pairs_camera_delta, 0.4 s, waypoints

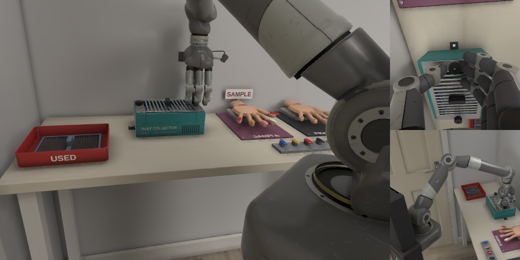R 2 -114 930, -6 93 37, 14 37 -92, 31, tips 0 -28 175, 30 23 177, 0 27 178, -30 23 177. Base. Camera 347, 6 -93 -37

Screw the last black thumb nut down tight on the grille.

position x=+0 y=-1 z=-1 rotation rx=+1.9 ry=-30.7 rz=-12.3 grip=+2 thumb thumb_x=+0 thumb_y=-2 thumb_z=+0 index index_x=+0 index_y=+4 index_z=+1 middle middle_x=+0 middle_y=+0 middle_z=+0 ring ring_x=+0 ring_y=+4 ring_z=+1 | base forward=+0 left=+0 turn_left=+0.0
